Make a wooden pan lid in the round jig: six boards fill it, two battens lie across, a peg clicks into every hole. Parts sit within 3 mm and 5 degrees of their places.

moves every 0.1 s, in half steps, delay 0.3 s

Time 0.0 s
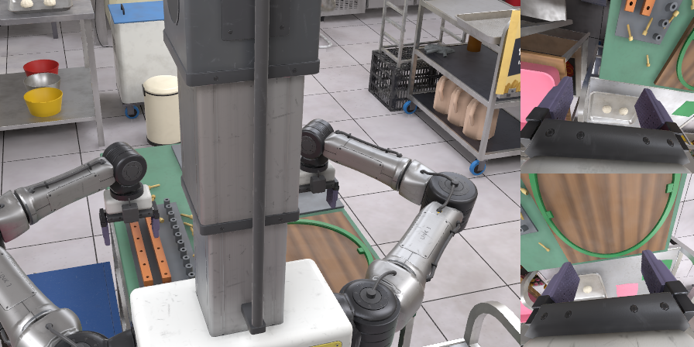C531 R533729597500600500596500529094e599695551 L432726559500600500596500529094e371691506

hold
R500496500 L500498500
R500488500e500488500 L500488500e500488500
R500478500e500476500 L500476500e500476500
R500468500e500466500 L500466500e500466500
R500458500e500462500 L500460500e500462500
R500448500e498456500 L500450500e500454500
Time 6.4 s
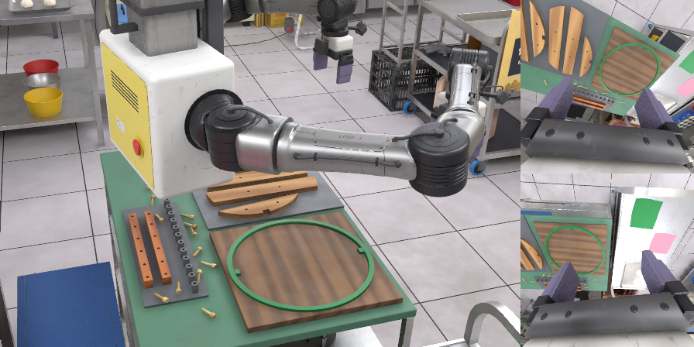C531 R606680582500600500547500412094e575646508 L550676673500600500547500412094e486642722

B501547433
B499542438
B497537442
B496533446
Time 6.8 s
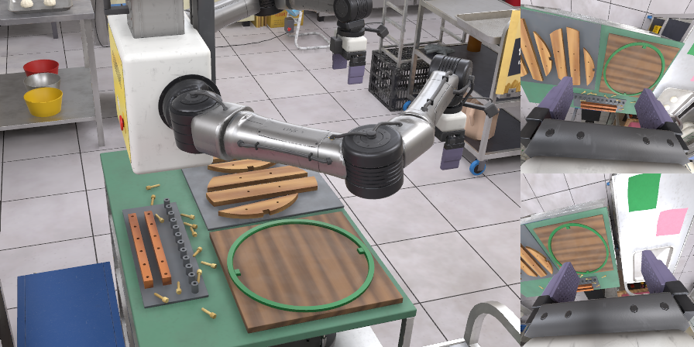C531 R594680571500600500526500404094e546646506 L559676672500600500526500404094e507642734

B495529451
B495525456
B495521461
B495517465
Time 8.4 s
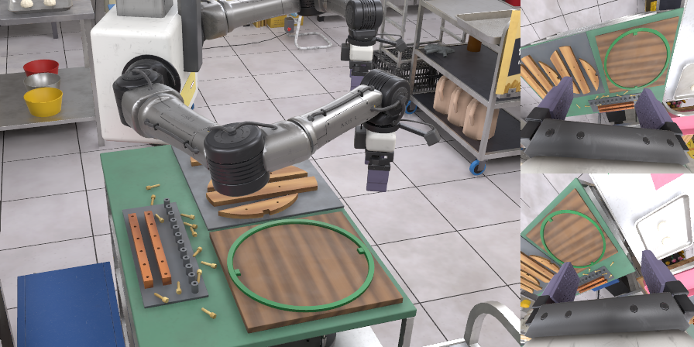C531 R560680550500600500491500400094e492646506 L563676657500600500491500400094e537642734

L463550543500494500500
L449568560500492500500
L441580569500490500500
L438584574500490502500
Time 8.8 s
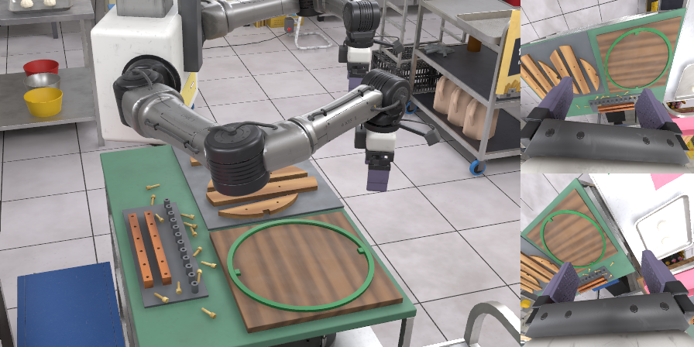C531 R560680550500600500491500400094e492646506 L561679660500600500492500400094e536643737

L436586574500490502500
L437584572500490500500
L438584574500490500500e437532570
L438584574500490500500
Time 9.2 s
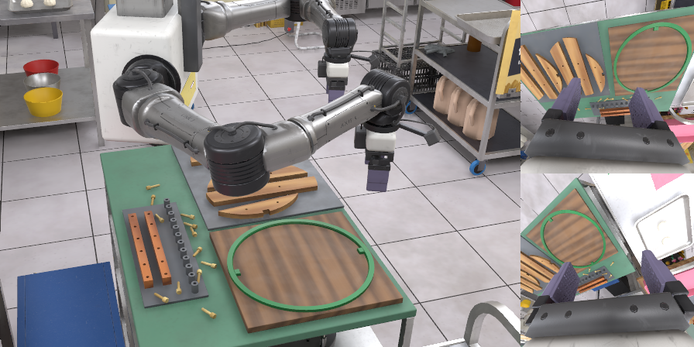C531 R560680550500600500491500400094e492646506 L549696674500600500499500400070e528652753

L436584574500490502500
L437584572500490502500
L437584572500490500500
L438584574500488500500
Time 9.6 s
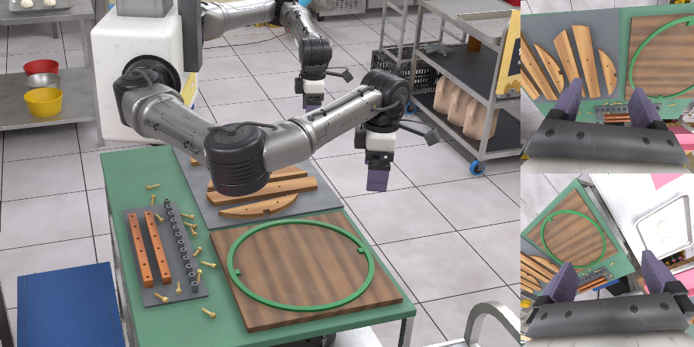C531 R560680550500600500491500400094e492646506 L536714690501600500506500400070e515661769

L438584574500488500500
L438584574500490500500
L437584572500490500500
L438586574500490500500
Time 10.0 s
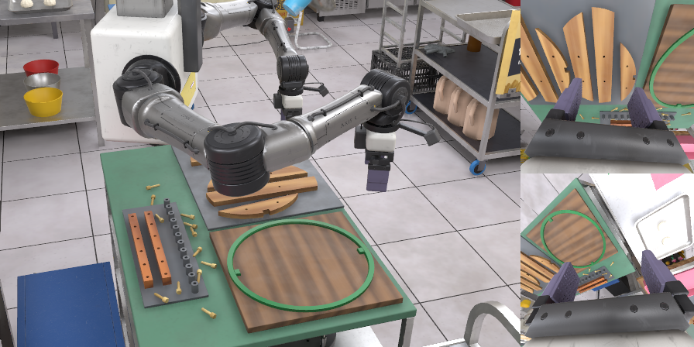C531 R560680550500600500491500400094e492646506 L522733706500600500515500401070e497667781

L438584574500490500500
L438582574502490500500
L441580569502490500500
L449576560500492500500
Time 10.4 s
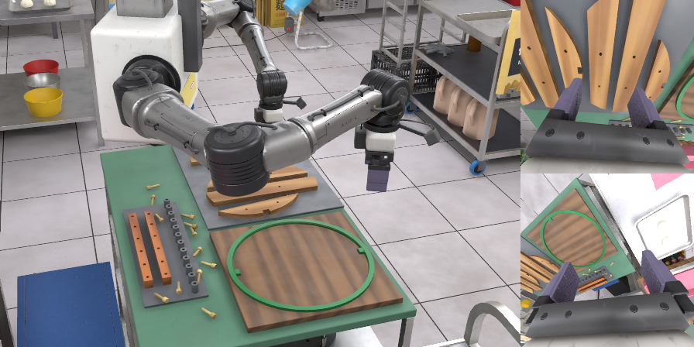C531 R560680550500600500491500400094e492646506 L508751721500600500522500403070e480667788

L464564541500494500500
L481546521500496500500
L493526507
L498512502
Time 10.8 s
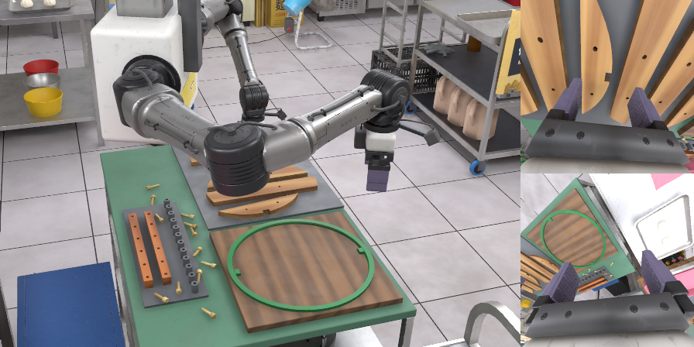C531 R560680550500600500491500400094e492646506 L496769736500600500529500404070e471667791

hold
hold
hold
L500510500e513504496
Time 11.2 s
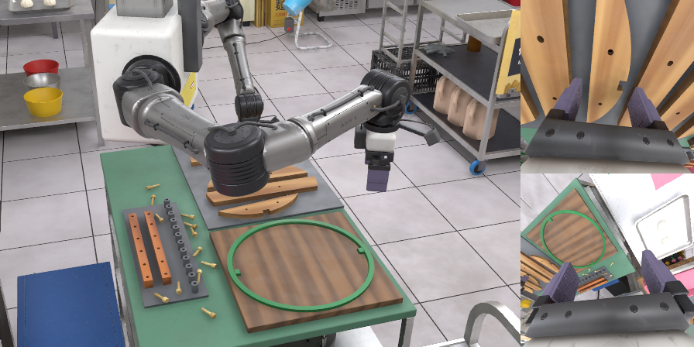C531 R560680550500600500491500400094e492646506 L493776739500600500531500405070e472669790

L500522500
L502526498
L500524498500498500460
L500516500500498500460
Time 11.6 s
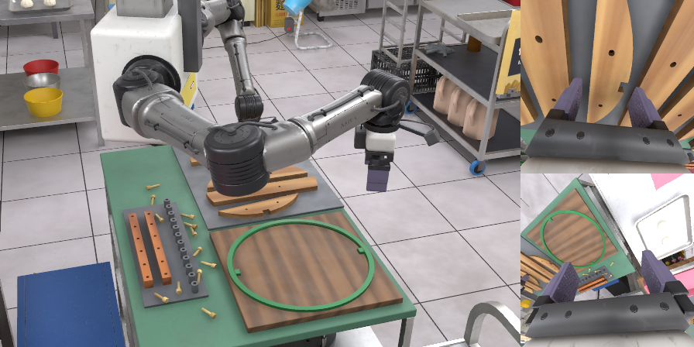C531 R560680550500600500491500400094e492646506 L493778739500600500531500405070e473670790

L502508500500500500460
L502502500500500500460
L500500500500500500460
L500500500500500500490
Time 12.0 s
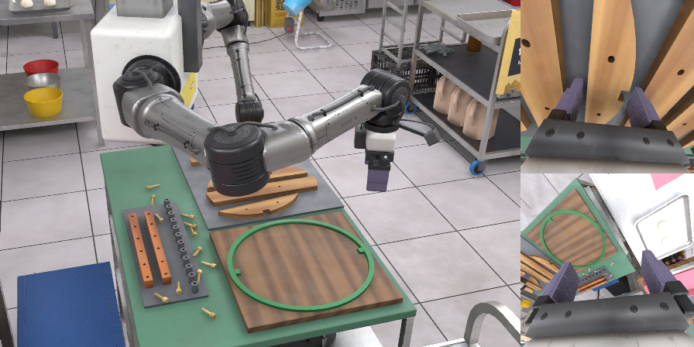C531 R560680550500600500491500400094e492646506 L493782739500600500532500405063e476673789

L500500500500500500490
L500500500500500500490
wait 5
L500486500
L500468500
L499448496500502500500
L501440484500506500500
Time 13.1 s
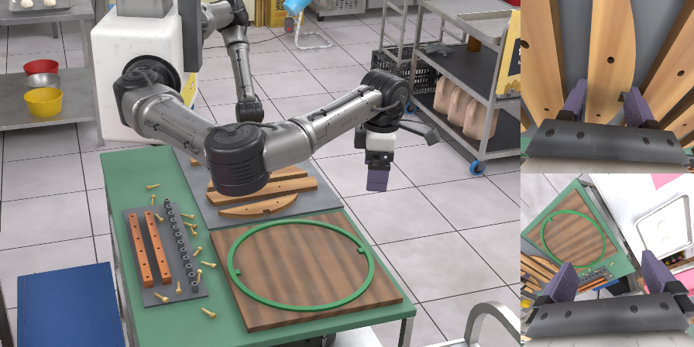C531 R560680550500600500491500400094e492646506 L493782739500600500531500405056e476673788

L504456453500516500500
L504480420500526500500
L506494391500536500500
L507498377500542500500e598568446
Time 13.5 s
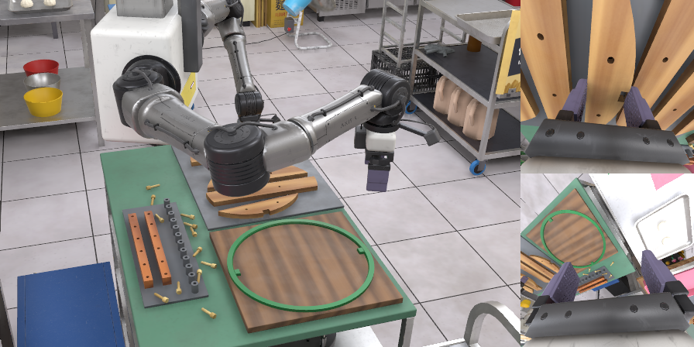C531 R560680550500600500491500400094e492646506 L493772737500600500529500404056e471668791

L508500371500544500500
L510500370500542500500
L506500371500542502500
L506500371498542500500e599562391
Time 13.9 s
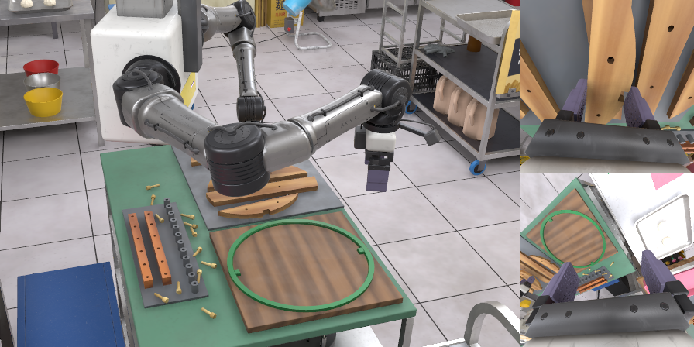C531 R560680550500600500490500400094e492646506 L494769716500600500505500400056e486678784

L508500371498542500500e595552380
L508498373500544500500e583544372
L508498373500544500500e570536366
L508500371500542500500e562528363
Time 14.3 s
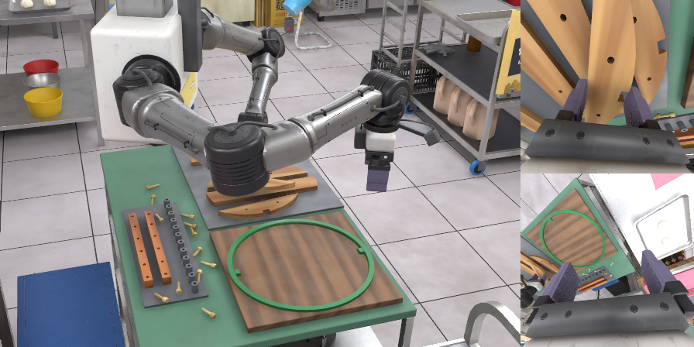C531 R560680550500600500491500400094e492646506 L496769688500600500473500404056e508694763

L508500371498542500500e551518361
L508498371498544500500e539510363
L506498373500544500500e529504365
L506498371500542500500e521498364
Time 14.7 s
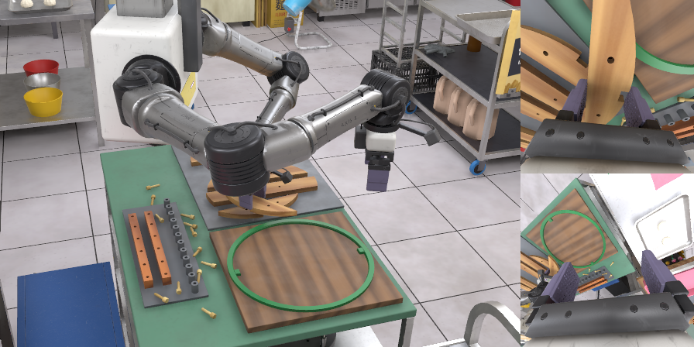C531 R560680550500600500491500400094e492646506 L498770660500600500443500418056e524702734

L508498371498542500500e510492370
L509498375498542500500e501490376
L506500385500538498500e493490388
L505504400500534498500e488492405
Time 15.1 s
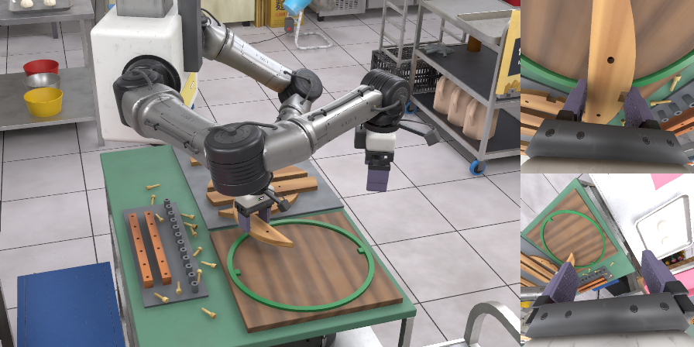C531 R560680550500600500491500400094e492646506 L499769632500600501420500440056e531703705

L503512433498522500500e485498438
L502520467498510500500
L503518491500504500500
L500510500
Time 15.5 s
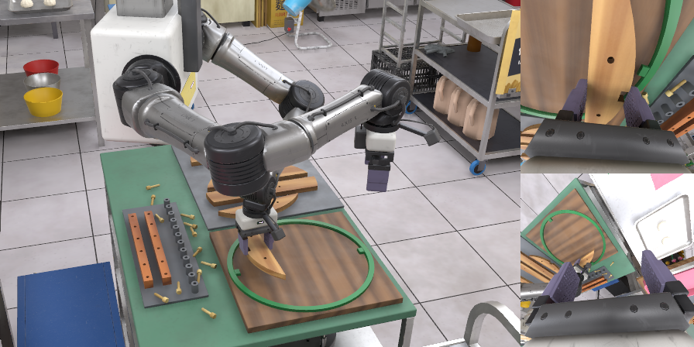C531 R560680550500600500491500400094e492646506 L501770607500600500406500466056e530701680

hold
hold
L502500500
hold
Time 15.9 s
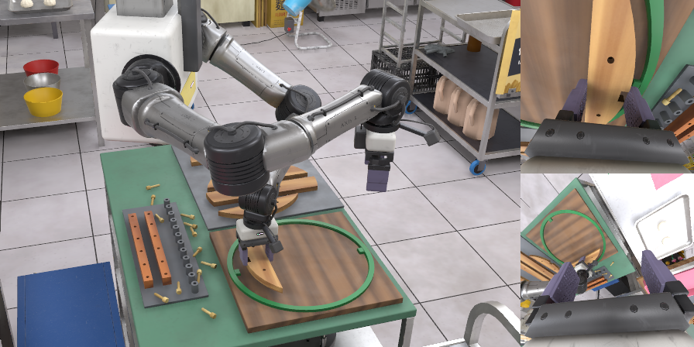C531 R560680550500600500491500400094e492646506 L501773602499600500404500471056e528702675

L500500500
L491502497
L485506495
L476510492
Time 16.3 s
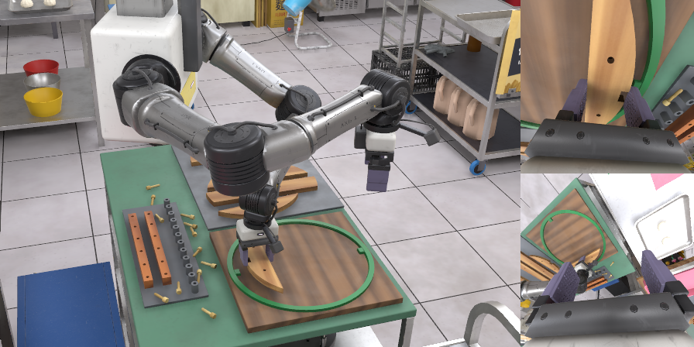C531 R560680550500600500491500400094e492646506 L501773602500600500404500471056e528702676

L472512493
L477512494
L489512496
L496514499
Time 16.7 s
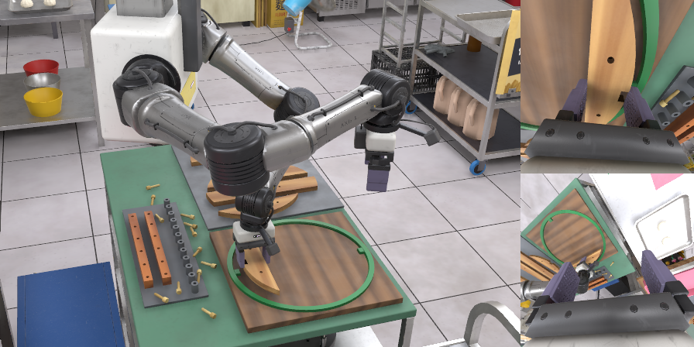C531 R560680550500600500491500400094e492646506 L498775601500600500404500471056e526703674

L498516500
L500510500
L500504500
hold
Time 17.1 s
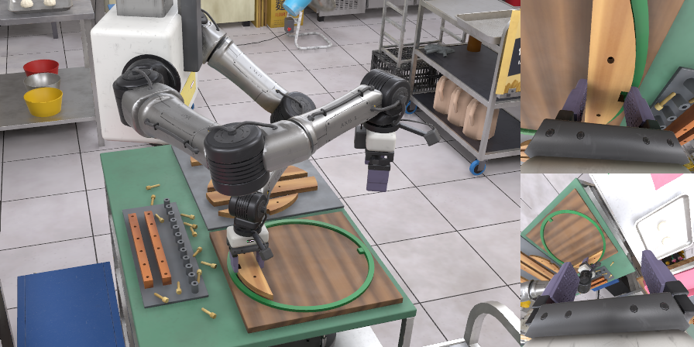C531 R560680550500600500491500400094e492646506 L495777600500600500404500471056e524706672

hold
L500502500500500500510
L500502500500500500508
hold
hold
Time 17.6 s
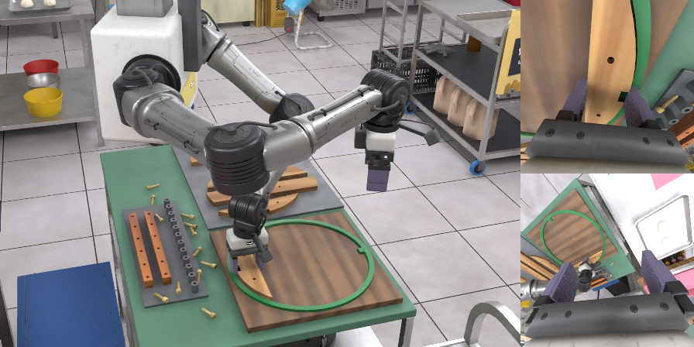C531 R560680550500600500491500400094e492646506 L495779600500600500404500471056e523706672

L500496500
L500476502500502500500
L501458508500504500506
L506466533500518500500
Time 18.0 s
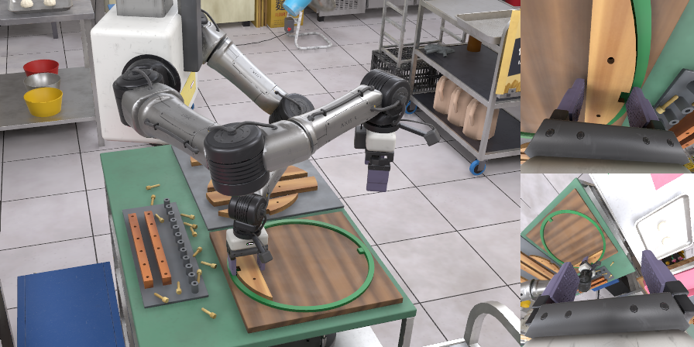C531 R560680550500600500491500400094e492646506 L495779600500600500404500471064e523706672

L509482563500534500500e534468545
L514494593500550500500e542460566
L518498613500562500500
L518500625500568500500
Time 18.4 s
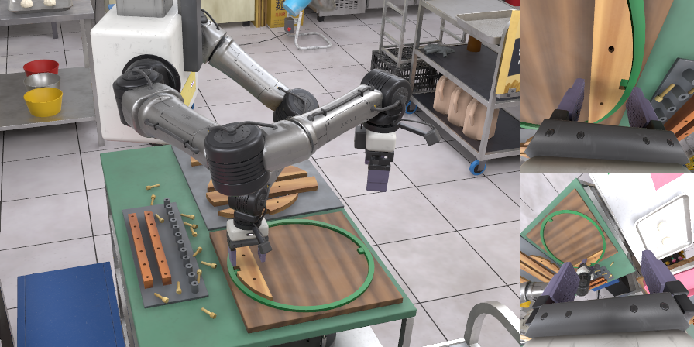C531 R560680550500600500491500400094e492646506 L495773603500600500403500477064e527703675

L516500627500570500500
L516500627500570500500
L516500625502570500500e510462606
L518500625502568500500e488488632
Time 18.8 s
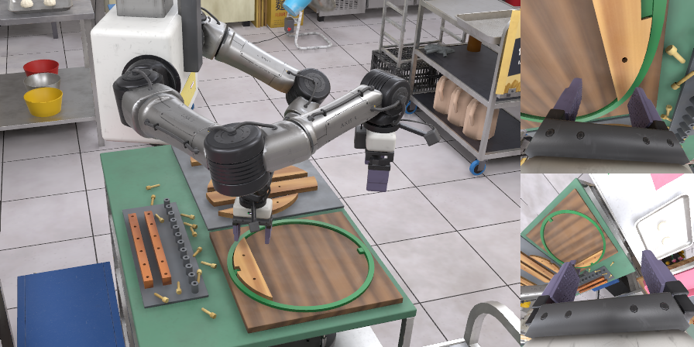C531 R560680550500600500491500400094e492646506 L499772626500600500402500520070e535694692

L515502623502568502500e467504648
L514504615500564502500e454504642
L513508597500554500500e450502620
L509518563500536500500e459510578
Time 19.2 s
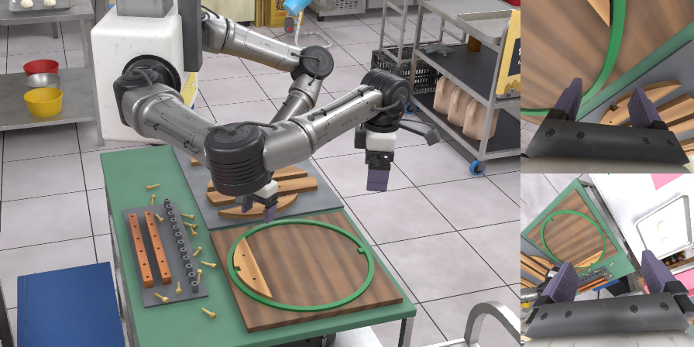C531 R560680550500600500491500400094e492646506 L502772654500600500425501567070e537686717

L503524532500520500500e476512537
L502518512
hold
hold
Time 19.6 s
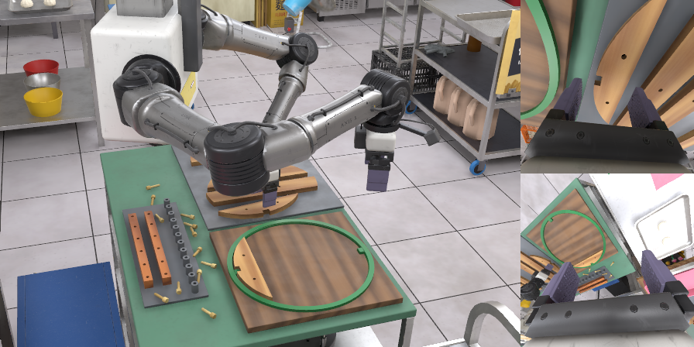C531 R560680550500600500491500400094e492646506 L505774674499600500456500590070e528687742

hold
hold
L500512498
L500522498
L500528498e491522497
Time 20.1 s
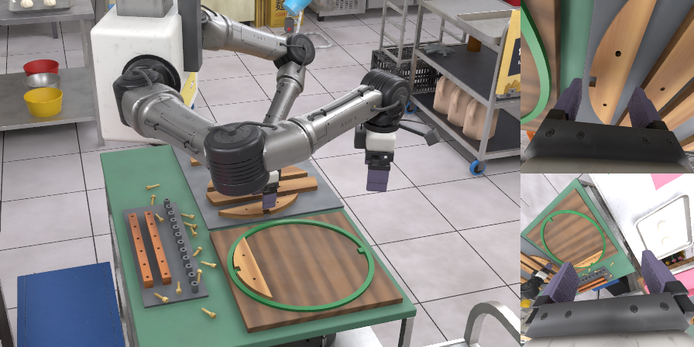C531 R560680550500600500490500400094e492646506 L505776676500600500459500591070e526688744

L500524500500500498460e488522502
L500516502500500498460e490516502
L500508500500500500460e496508499
hold
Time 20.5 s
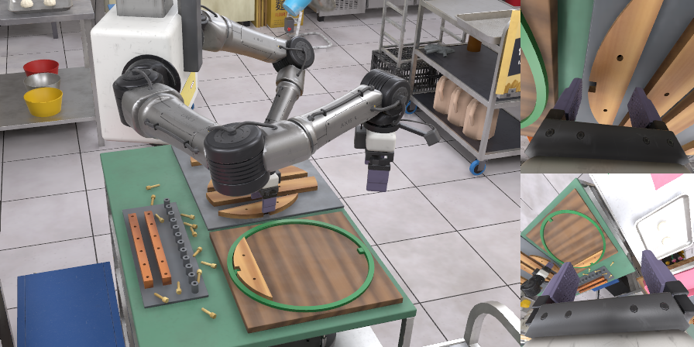C531 R560680550500600500491500400094e492646506 L505780676499600500459500591070e525691743

L500502500500500500460
L498500500500500500490
L498500500500500500490
L500500500500500500490
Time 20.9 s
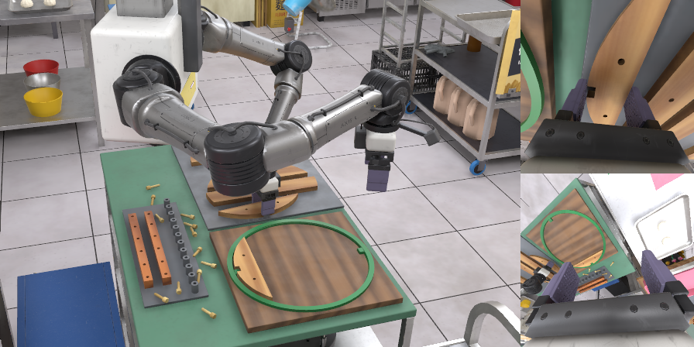C531 R560680550500600500491500400094e492646506 L505782676500600500459500591056e524693743

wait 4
L500486500
L500468500
L505448495500496500500
L514440487502490500500
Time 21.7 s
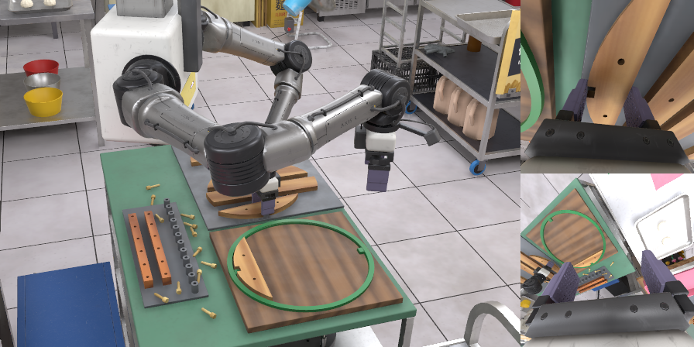C531 R560680550500600500491500400094e492646506 L505782676500600500459500591056e524693743

L533456466500474500500
L555480442500458500500
L573494420500444500500
L586498408500436500500
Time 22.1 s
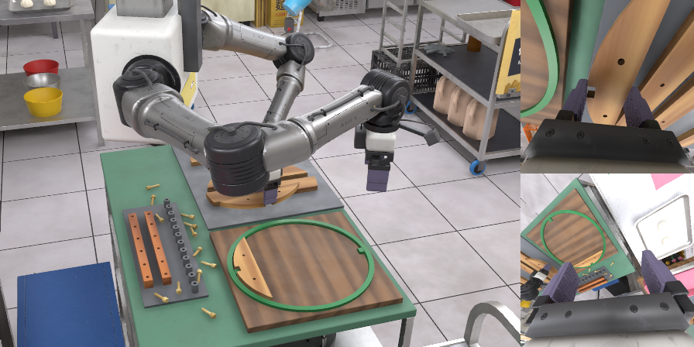C531 R560680550500600500491500400094e492646506 L507771674500600500454500589056e526689744

L588498408500432500500
L589498407500430498500e519518420
L588498408500430498500e516518416
L589500405500432498500e511520411
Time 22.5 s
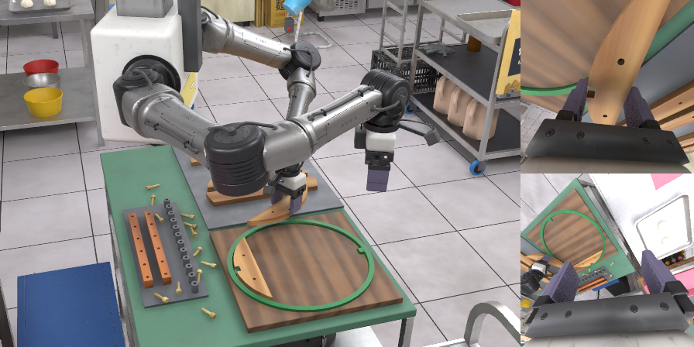C531 R560680550500600500491500400094e492646506 L524770656500600501421499561056e530691733

L589500405498432498500e508518405
L586498408498434498500
L574502422500442498500
L558508439500454498500
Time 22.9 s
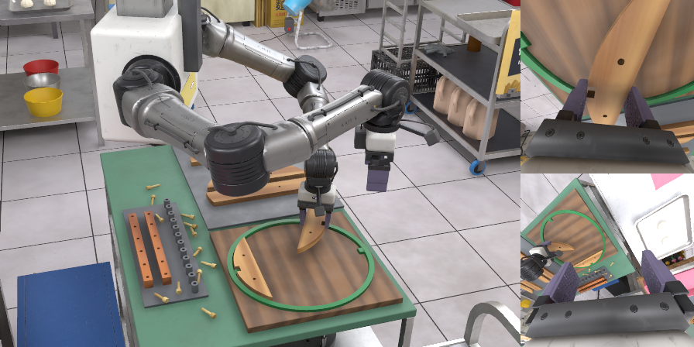C531 R560680550500600500491500400094e492646506 L543770636500600501401500513056e534696715

L536516463500472498500
L518520485500488498500
L506516499
L500508502
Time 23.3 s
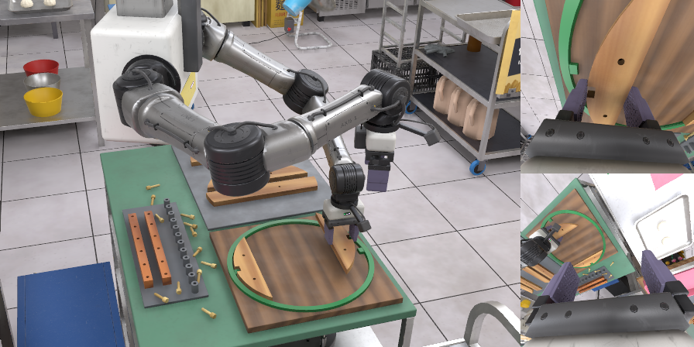C531 R560680550500600500490500400094e492646506 L557770620500600500404500474056e533698696

hold
hold
hold
L509502503
